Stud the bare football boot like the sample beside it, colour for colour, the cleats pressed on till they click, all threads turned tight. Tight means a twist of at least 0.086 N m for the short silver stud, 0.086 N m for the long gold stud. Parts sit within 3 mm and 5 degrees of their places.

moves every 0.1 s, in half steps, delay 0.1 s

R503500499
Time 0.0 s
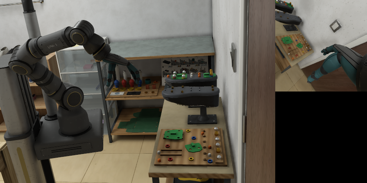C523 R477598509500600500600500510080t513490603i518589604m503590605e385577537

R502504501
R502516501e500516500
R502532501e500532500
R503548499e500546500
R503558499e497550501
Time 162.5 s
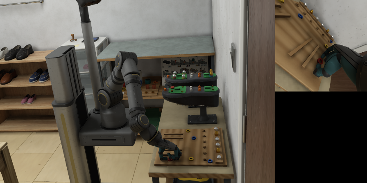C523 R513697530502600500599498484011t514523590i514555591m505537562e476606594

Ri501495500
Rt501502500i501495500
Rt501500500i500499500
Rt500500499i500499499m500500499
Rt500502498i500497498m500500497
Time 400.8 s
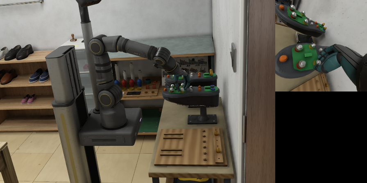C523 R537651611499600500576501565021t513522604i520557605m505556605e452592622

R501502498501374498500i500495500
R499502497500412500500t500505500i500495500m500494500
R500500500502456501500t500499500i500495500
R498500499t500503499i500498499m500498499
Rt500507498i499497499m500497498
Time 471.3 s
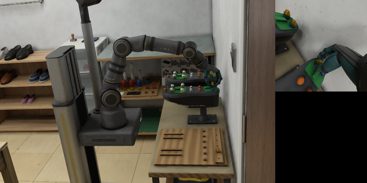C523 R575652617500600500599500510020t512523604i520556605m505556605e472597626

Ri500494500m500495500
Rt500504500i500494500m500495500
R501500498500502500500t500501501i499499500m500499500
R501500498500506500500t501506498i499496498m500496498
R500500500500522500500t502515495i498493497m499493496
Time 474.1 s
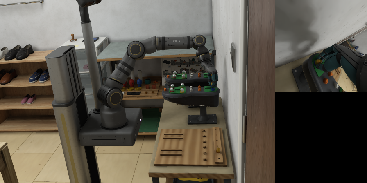C523 R574652617500600499528499404009t507528603i520550605m505550605e486609645

R503498499500478500500t500498500i500501500m500502500
R501498498500456500500t501498500i500502500m500502500
R501498498500430500500t501497500i500503500m500504500
R498498499502410501500t504494501i500507500m500506500
R498498499503400499500t505495501
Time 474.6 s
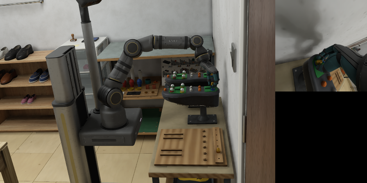C523 R575652617499600499556500417016t506525603i521553606m505554605e478602640

R498498499501398498500t505497501i499504500m500503500
R501498498501398498500t504501500i499499500m501500500
R501498498500398500500t502506500i499494500m500495500
R499500497500398500500
R499500497501420498500i500494500m500495500
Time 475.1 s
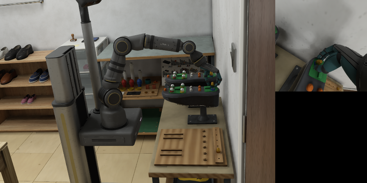C523 R575652617499600500598501482018t512524604i520555606m505556605e472596628

R501500498501454498500t500504500i500494500m500495500
Rt500499500i500497500m500495500
R500500500502498501500i500499499m500497500
R500500500502514501500t501509497i499495498m500497498
R498500499500534500500t502518495i499491497m500495497
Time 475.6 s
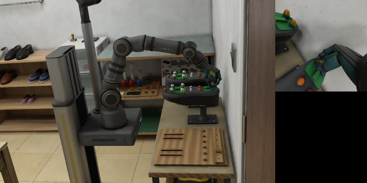C523 R575652617500600500600500509014t513524605i520551606m505551606e472597626

R500500500500552500500t501517495m500494497
R501500498500562500500
R501500498500564500500t503515495i498492497m499492497
R501500498500564500500
R501500498500564500500e514512540
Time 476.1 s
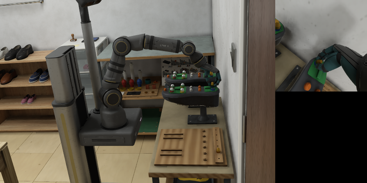C523 R575652617500600500595500469010t510528604i521548605m505552605e472597631

R501500498500564500500t506516494m500491496
R501498498498566499500t507518493i498492497m500490495
R502500497498566499500t509520492i497491497m500490495
R502500497500566500500
R501500496500564500500m499488494
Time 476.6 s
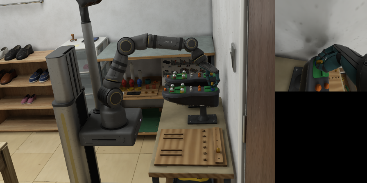C523 R575652618500600500572500431008t509528604i520547605m505552605e476600639

R499500494500564500500t510520492
R497500493500564500500
R495500492502552501500t501517493m499485493
R493500496502530501500t496513495i499494497m500488495
hold
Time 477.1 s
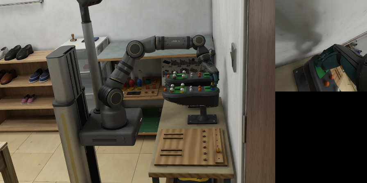C523 R576652617500600500530499405000t520536601i519544604m504551605e487609645

hold
hold
R492500497
R497498498500500500500
Rt496513494i499492497
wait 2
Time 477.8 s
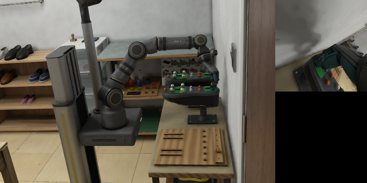C523 R576652617501600499527499404000t520536602i520544604m506551605e487610646

Rm498488495
R498498499500500500500
hold
Ri498493497
Rt496512494
hold
R493500500t496507496i499496498m500492496
R490500501503500502500t495495500i500505501m501499499
R488500500t494484502i501513501m501506500
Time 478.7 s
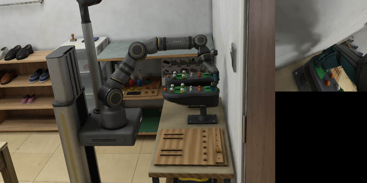C523 R576652617501600498527498404000t519537601i520545605m504550605e487610646

Rt493481503i502514501m501508500
R491500499503498502500t491481503i500511501m500508500
Rt493488501m500505500
R501500498t498497500i499501500m500501500
Rt501502500
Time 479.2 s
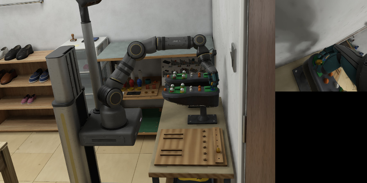C523 R575652617500600500527500404029t512518604i521559606m505559605e487609645

hold
R501500498500500500500
Rt501502501i500499500
hold
Rt500501500
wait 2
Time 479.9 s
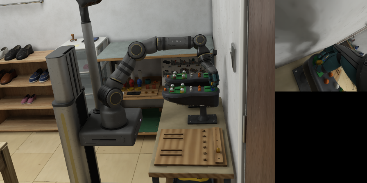C523 R575652617500600500527500404025t513521604i520558606m505558605e487609645

R499478494
R497458486500494500500
R492448457500478500500
R489454426500458500500
R485480395500444500500
R482510381500436500500
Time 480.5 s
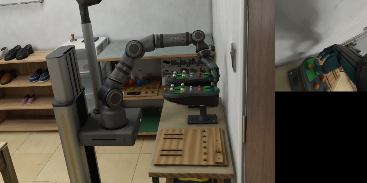C523 R574645611500600500539500408025t513521604i520558606m505558605e484605641

R479536374500434500500
R480548377501432498500
R480554380500432500500
R482556381500434500500
R480558380500434500500
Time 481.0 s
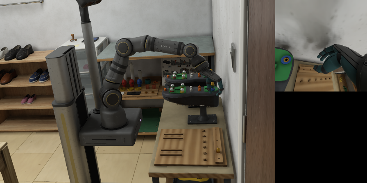C523 R570651584499600501579501439025t513521604i520558606m505558605e475598627

R482560378499434497500
R482560378499432497500
R482560378499432497500
R482560378500432500500
R482560381501434498500
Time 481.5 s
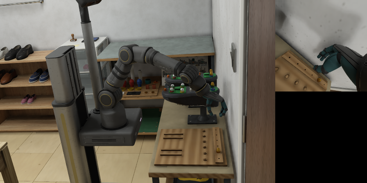C523 R566666555499600500600501491025t513521604i520558606m505558605e483607602

R483564394501442498500
R483566413499454497500
R489558443498472499500
R494544470
R499526490
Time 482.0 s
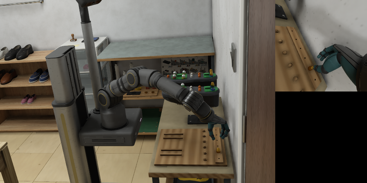C523 R563680535500600500596500527025t513521604i520558606m505558605e488626584

R499512497
hold
R500500500
hold
hold
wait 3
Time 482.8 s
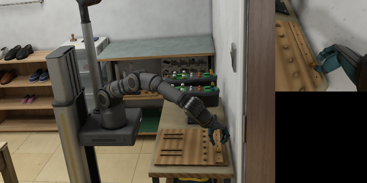C523 R563683534500600500596500527025t513521604i520558606m505558605e488626583

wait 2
R500508500
R500520500
R500530500
R500534500
R500532500
R500528500
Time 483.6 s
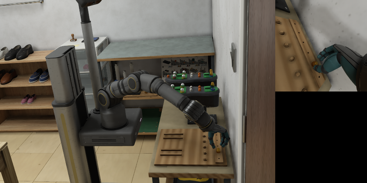C523 R563688534500600500596500527025t513521604i520558606m505558605e488627583

R500520500
R500514500
hold
hold
hold
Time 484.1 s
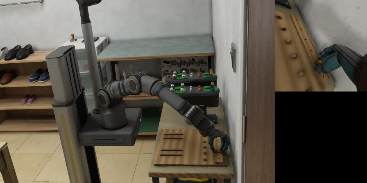C523 R563692534500600500596500527025t513521604i520558606m505558605e488628582

Rt500504500i500494500m500495500
hold
Rt500504500i500493499m500495500
Rt500504500i500493499m500495500
Ri500494500m500495500
R500500500t500501500m500495500
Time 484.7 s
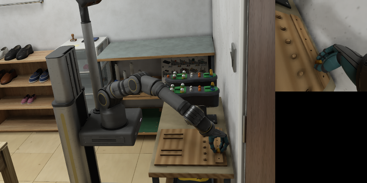C523 R563692534500600500596500527014t513525604i520550605m505552605e488628582

Ri499499500m500499500
Rt500506498i499498498m500498498
Rt501511497i499497498m500496498
Rt501510497i499496498
hold
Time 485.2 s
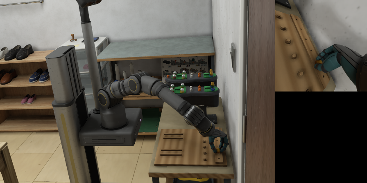C523 R563692534500600500596500527011t513526604i520549605m506551605e488628582

Ri499495499m499495498
hold
hold
hold
hold
R500492500
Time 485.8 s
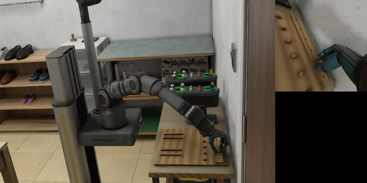C523 R563692534500600500596500527011t513526604i520549606m505551605e488628582

R499482502
R501466506
R503452514500496500500
R505438537500486500500
R508428560500476500500
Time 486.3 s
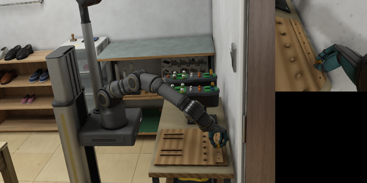C523 R563684537500600500595500530011t513526604i520549606m505551605e488625584

R511426581500468500500
R515426594500464500500
R514426600502464501500
R514426602502462501500e504470541
R514426600502462501500
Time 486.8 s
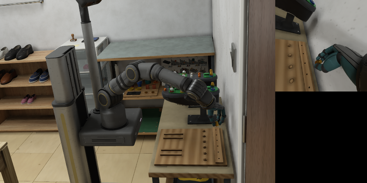C523 R566667557500600500584500554011t513526604i520549606m505551605e487616592

R515428601500462500500
R515428601500462500500
R514428602500462500500
R514430602502464501500
R515434605502464501500
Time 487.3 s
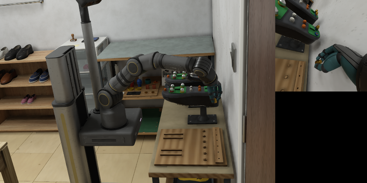C523 R569651580500600499565501576011t513526604i520549606m505551605e489613600

R516442608502464501500t500508498i499495498
R516456608500464500500
R514482600500468500500
R513506587503476499500
R508524558502486501500
